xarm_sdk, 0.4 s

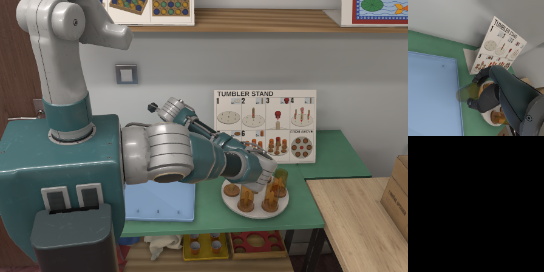R 545 -298 1071, -2 -1 -100, 69 -72 -1, 39, tips 15 18 124, 24 73 125, 6 73 125, -10 43 56, -22 42 51. Base. Camera -535 -111 1867, 81 -18 -56, -19 -98 4
arm.set_servo_cartesian([544.8, -298.4, 1070.7, -179.7, 1.3, 43.8])
arm.set_gripper_position(349)
arm.move_thumb(15.1, 18.4, 124.3)
arm.move_index(24.0, 72.6, 125.2)
arm.move_middle(6.1, 73.3, 125.2)
arm.move_ring(-9.6, 43.1, 55.7)
arm.move_little(-21.8, 41.8, 50.6)
base.move(0.0, 0.0, 0.0)

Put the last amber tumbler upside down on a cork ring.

arm.set_servo_cartesian([479.6, -404.3, 1083.0, -179.9, 1.8, 27.9])
arm.set_gripper_position(219)
arm.move_thumb(16.0, 33.9, 121.7)
arm.move_index(22.9, 64.4, 123.5)
arm.move_middle(6.0, 65.0, 123.0)
arm.move_ring(-9.7, 43.3, 55.7)
arm.move_little(-21.2, 41.0, 51.4)
base.move(0.1, 0.0, 0.0)
